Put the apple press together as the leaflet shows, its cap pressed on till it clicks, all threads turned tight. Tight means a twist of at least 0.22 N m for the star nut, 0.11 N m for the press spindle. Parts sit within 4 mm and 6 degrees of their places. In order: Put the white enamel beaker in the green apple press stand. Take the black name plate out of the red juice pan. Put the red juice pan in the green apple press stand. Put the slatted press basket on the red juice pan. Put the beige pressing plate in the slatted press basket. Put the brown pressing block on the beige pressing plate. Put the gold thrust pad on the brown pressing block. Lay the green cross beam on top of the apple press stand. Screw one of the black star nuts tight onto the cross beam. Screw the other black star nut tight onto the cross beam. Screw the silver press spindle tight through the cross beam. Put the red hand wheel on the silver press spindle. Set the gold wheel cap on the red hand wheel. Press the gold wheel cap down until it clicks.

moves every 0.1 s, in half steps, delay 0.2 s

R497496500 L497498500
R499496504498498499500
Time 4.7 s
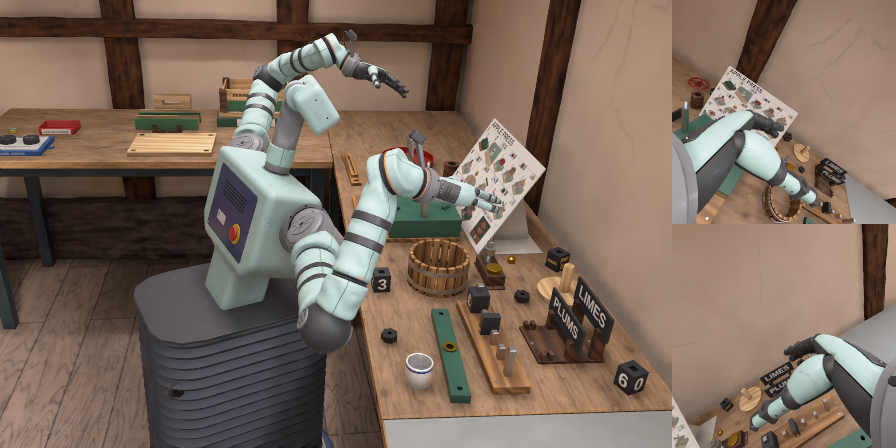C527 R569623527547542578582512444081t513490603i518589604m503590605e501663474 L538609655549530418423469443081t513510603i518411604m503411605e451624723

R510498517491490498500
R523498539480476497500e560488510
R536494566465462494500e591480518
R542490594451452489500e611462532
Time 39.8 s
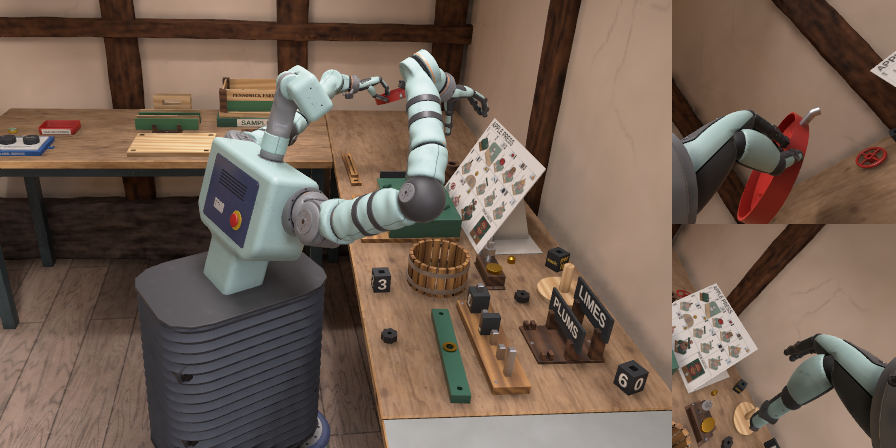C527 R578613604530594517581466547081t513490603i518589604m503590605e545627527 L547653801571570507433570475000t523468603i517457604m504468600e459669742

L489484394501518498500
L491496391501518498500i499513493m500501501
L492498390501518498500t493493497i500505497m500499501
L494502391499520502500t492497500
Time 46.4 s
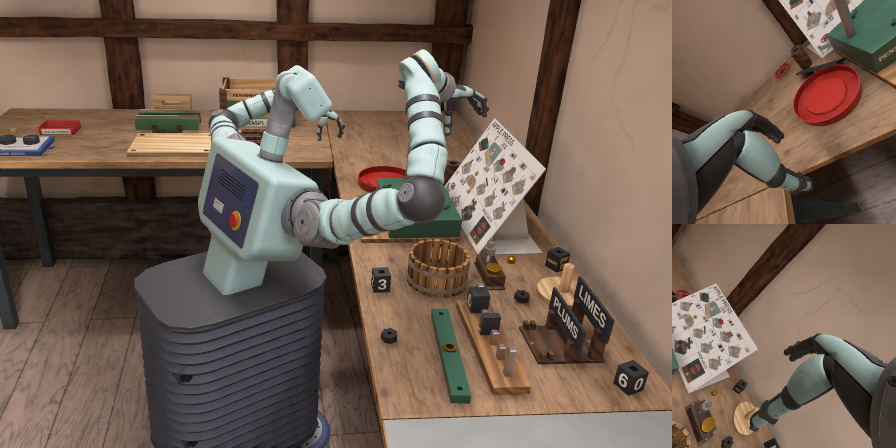C527 R577613604530594517581466547081t513490603i518589604m503590605e545627527 L498686774500600500406500465063t513498605i511423605m502423605e411668744

L493480492501500498500
L489458484501498496500
L484434478502496494500
L481416471502498494500
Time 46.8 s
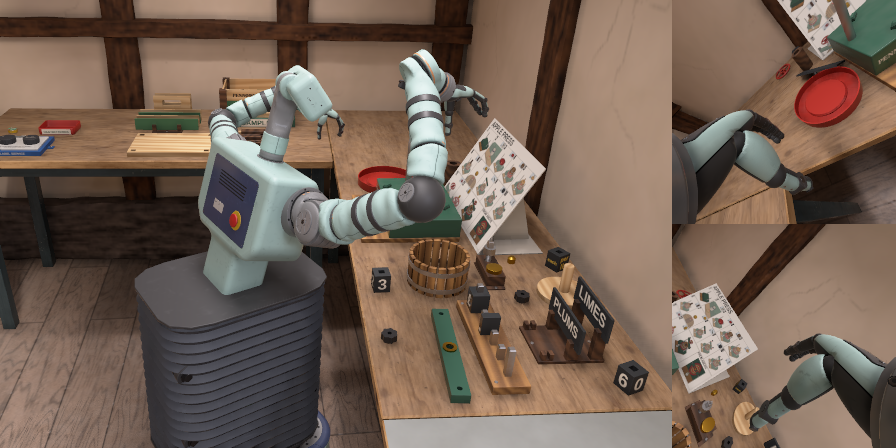C527 R577613604530594517581466547081t513490603i518589604m503590605e545627527 L498682773502600501407502464063t513498605i511423605m502423605e409665744

L480406470502498494500
L478404469502498494500e487456490
L477404468502498494500
L476406465503498492500
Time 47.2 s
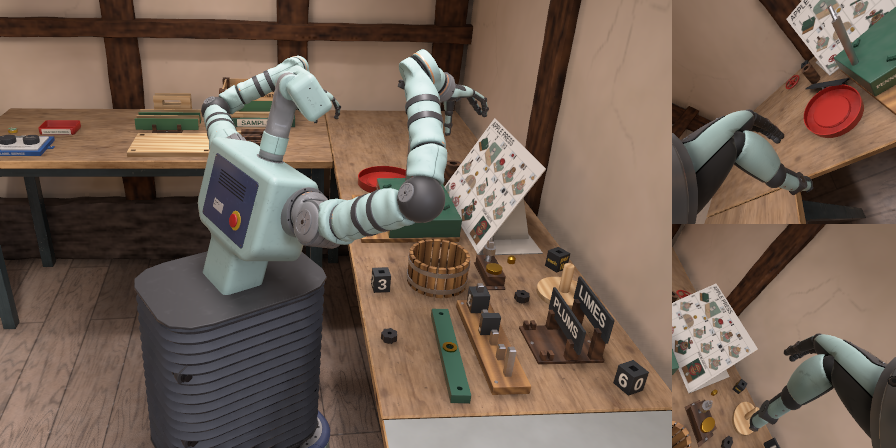C527 R577613604530594517581466547081t513490603i518589604m503590605e545627528 L494663767507600503408507463063t513498605i511423605m502423605e405654741

L474406461503498492500
L469410457503496492500
L466414452503496490500
L462418447504498488500
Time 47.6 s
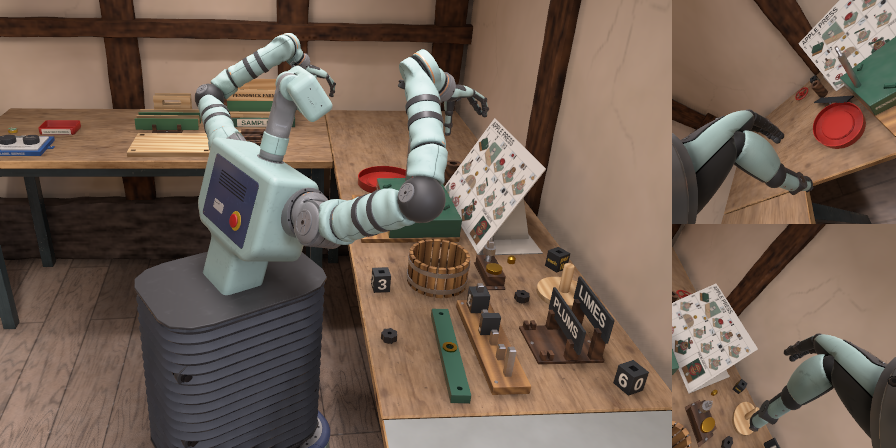C527 R577613604530594517581466547081t513490603i518589604m503590605e545627528 L489642759512599506409514461063t513498605i511423605m502423605e401642737

L462424444504496488500
L464432448504496488500
L471446456504498491500
L478462469504498495500
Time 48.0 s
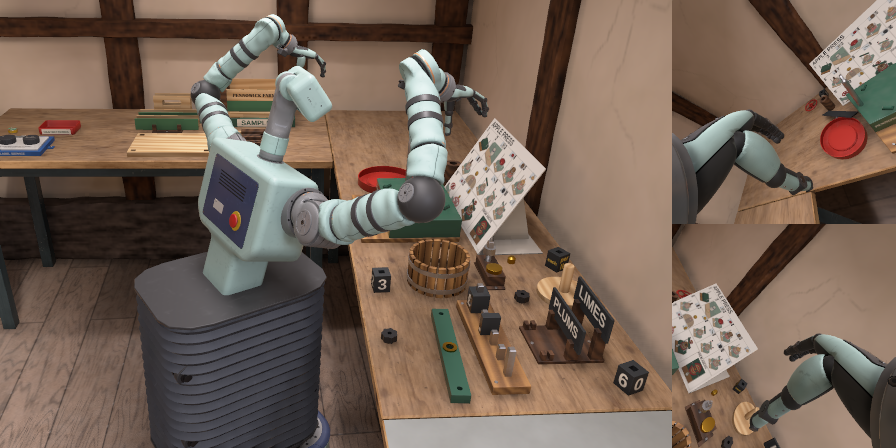C527 R577613604530594517581466547081t513490603i518589604m503590605e545627528 L481625747521597510412524459063t513498605i511423605m502423605e400641736

L488478483
L495492494
hold
hold
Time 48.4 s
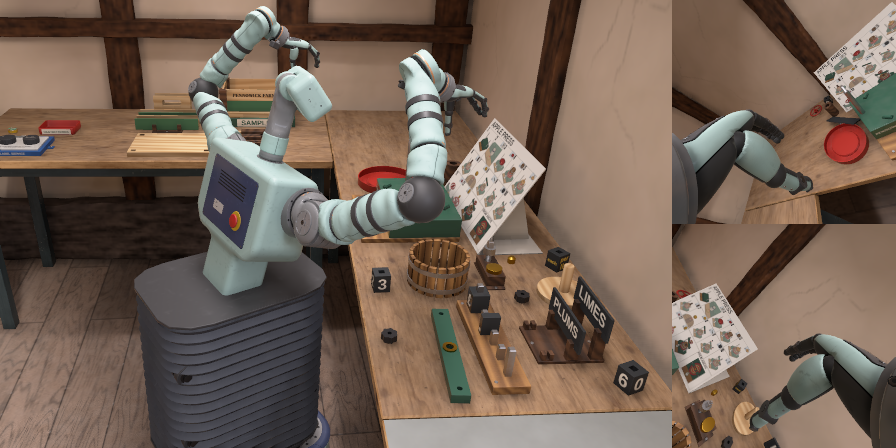C527 R577613604530594517581466547081t513490603i518589604m503590605e545627528 L479620743523597512413526458063t513498605i511423605m502423605e399639735

hold
hold
B500500497
B499499490
B497497479
